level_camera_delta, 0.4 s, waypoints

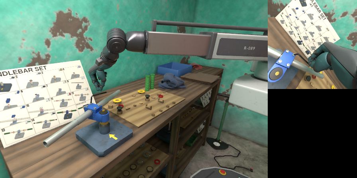R -143 243 643, 10 99 10, -84 3 54, 0, tips 16 45 120, 24 53 121, 6 50 121, -8 29 65, -17 31 57. Base. Camera 433, 1 36 93, 100 -2 0

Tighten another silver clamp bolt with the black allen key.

R500500500500500500518t499487502i501511502m500513502r499502512l499501512 B500500500
